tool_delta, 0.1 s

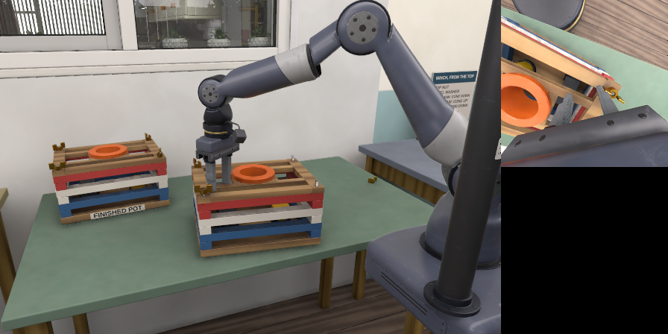R -78 362 881, -1 100 0, -56 0 -83, 46. Base. Camera 549, 0 34 94, 100 0 0

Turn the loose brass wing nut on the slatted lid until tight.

R513519500500500488500 B500500500
